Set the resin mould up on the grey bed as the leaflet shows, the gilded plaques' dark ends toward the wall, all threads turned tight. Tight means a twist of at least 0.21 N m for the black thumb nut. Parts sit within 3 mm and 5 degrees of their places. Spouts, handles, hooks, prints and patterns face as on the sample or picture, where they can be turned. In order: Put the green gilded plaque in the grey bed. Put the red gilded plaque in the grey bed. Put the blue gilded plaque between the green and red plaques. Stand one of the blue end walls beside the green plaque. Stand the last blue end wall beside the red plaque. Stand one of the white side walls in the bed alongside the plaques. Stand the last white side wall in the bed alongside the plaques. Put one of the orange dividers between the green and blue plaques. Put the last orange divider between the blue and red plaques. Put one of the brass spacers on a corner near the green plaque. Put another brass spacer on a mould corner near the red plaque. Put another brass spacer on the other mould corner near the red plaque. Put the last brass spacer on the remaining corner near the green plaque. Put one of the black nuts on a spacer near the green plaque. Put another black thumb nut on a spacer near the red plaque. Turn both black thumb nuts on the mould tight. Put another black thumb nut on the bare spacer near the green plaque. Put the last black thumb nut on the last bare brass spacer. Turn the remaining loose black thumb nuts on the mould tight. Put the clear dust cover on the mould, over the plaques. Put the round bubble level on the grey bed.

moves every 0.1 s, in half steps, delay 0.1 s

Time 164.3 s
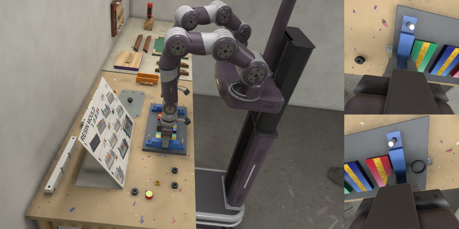C538 R522723540500600500506500600025e531595544 L520721474501600501506499600025e518594474

hold
R502498500500500500500
hold
hold
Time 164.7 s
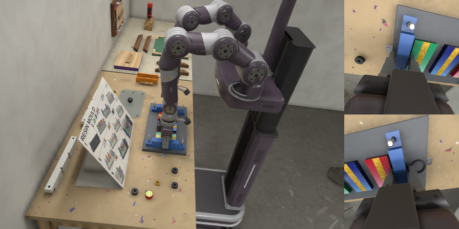C538 R523723540501600500506499600037e532595544 L520721474501600501506499600037e518594473

R502488500 L502488500
R502476502 L504474501
R502468502500506500500 L506454499500496500500
R501462506500512500500 L513440495500490500510
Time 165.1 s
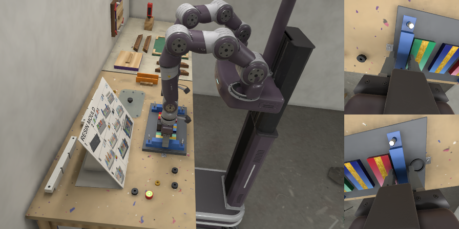C538 R522720540501600501506499600037e532593544 L520717474501600501506499600037e519592473

R491464521500528500500 L528434485500484500500
R477468540500546500500 L539436480498480502500
R460474563500558500500 L535452481498482502500
R447478577500564500510 L525470487498488500500
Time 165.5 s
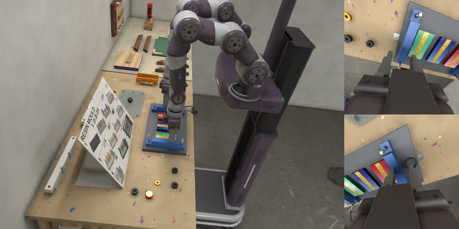C538 R519712546501600500532499595037e532586549 L526704470500600500494500600047e525578471

R446486570502554500500e477496559 L513484495e509490496
R452494553502540500500e486500526 L506494499500498498500e500496498
R457502538502532502500e485512530 Le498500498
R459504528500526502500
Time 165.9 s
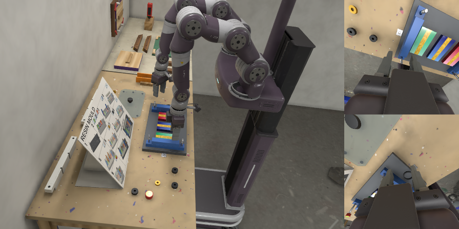C538 R507710560501600500565499576047e528585561 L528701469500600500490500599047e527574469

R465504519500520500500 L502498500
R476502515502514500500
R486500509502508502500
hold
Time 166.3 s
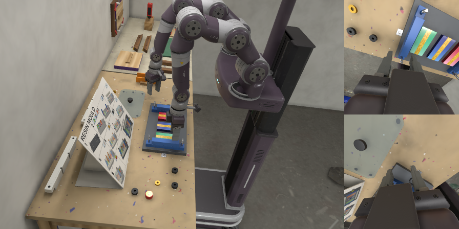C538 R500711564501600501575499567047e525588565 L528701469501600500490500599047e527574469

hold
hold
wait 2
B506501500
B517503500
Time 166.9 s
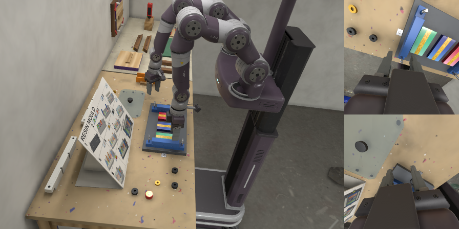C538 R500711564500600501575499566047e525588565 L528701469501600500490500599047e527574469

B529506501
B539509501
B548510501
B553511501
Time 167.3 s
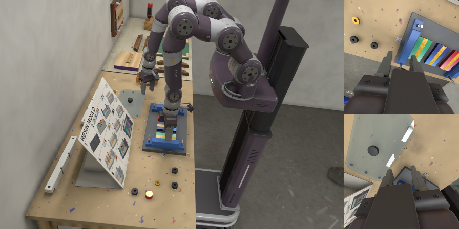C538 R489711562500600501575500566047e514588564 L518701468500600500489500599047e516575467

B555512502
B554512502
B551511501
B544509501
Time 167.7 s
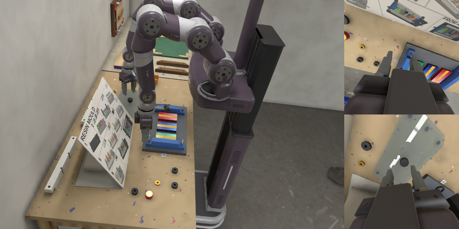C538 R464712558500600501574499567047e490588559 L493702463501600500489500599047e492574463

B534507501
B523505501
B511502500
hold
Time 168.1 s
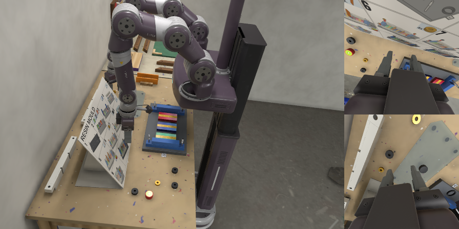C538 R447712555500600501574499567047e474587557 L477702461501600500489500599047e477574460

hold
hold
hold
hold
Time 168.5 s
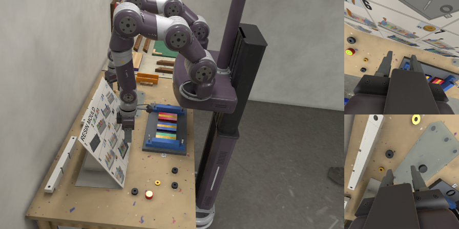C538 R449711555500600501574500567047e473588557 L478701461500600500489500599047e476574460

hold
hold
hold
R492498500500508500500 L498486500500496500500
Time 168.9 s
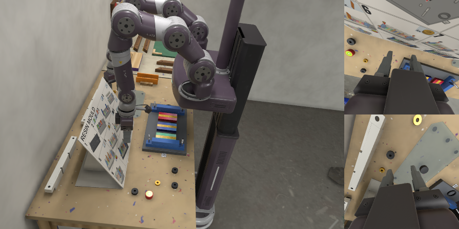C538 R447711555500600501574499567047e473588557 L477701461501600500489500599047e476574460

R474500498500520500500 L491470496500492500500
R449502491500536502500 L480446490500486500500
R429504479500552502500 L470424485500478500500
R418502454500566502500 L461402483500472500500
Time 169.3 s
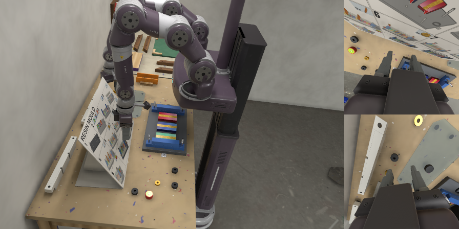C538 R441712554500600501584500555047e472590556 L475695460500600500483500598047e479568460

R416500433500572502500 L451388481502470500500
R432506436500564502500 L441386479502466500500
R455516452500550502500 L433392477500462500500
R477522475500530502500 L420402475500456500500
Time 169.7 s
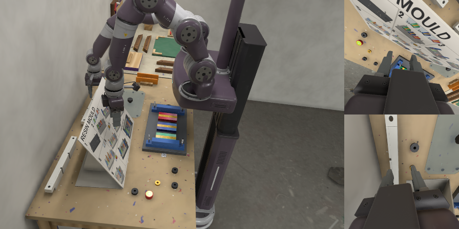C538 R424713542501600501600499508047e469602550 L464673455500600501461499592047e493552460

R493524492500512502500 L410416472500450498500
R500516500 L400444470500444498500
L394476469500442500500
L398518470500444502500
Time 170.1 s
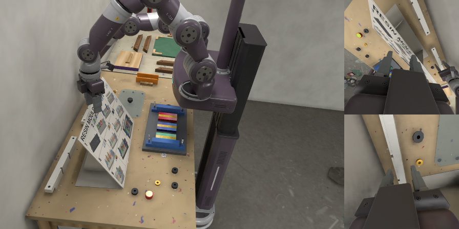C538 R421718539500600501600500494047e468609548 L444656449501600500430500571047e493550459

L408554472500446502500
L427586478500450502500
R504498501 L444608484500458502500
R504498501 L459620489500466502500
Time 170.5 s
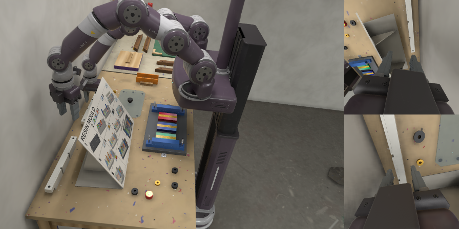C538 R421718538500600501600500495047e468609548 L424666442501600500408501538047e478566454

L471624494500470502500
L480628496499474504500
L488628497499480504500
L496614499499484504500
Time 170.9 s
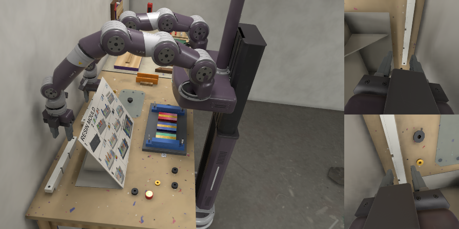C538 R421718538500600501600500495047e469609548 L417692440501600501401501516047e467589452

L500594500500488502500
L502566502500492502500
L502542502
L502520502
